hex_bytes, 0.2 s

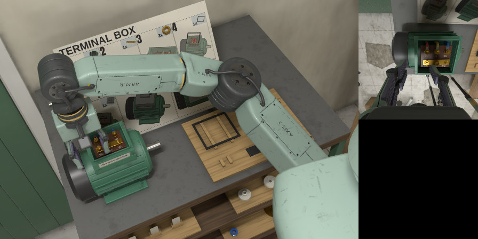R -269 817 563, 1 100 0, 92 -1 39, 55. Base. Camera 1855, -6 78 62, 100 8 0

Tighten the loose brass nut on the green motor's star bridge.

7B58567EF8008008008AC800800800
